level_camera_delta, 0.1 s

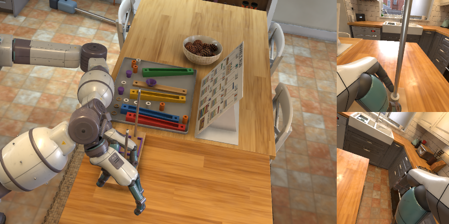R -12 1058 832, 0 100 0, 85 0 -52, 119, tips 21 -14 152, 30 130 154, 6 130 155. L -11 1292 1120, 7 82 -57, -99 0 -13, 16, tips 22 -32 153, 23 -83 155, 9 -55 83. Base. Camera 1345, 8 65 75, 99 -12 0

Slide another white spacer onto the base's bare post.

R500500500500500500500t500500500 L500500500t499500500i500499500m499500507 B500500500
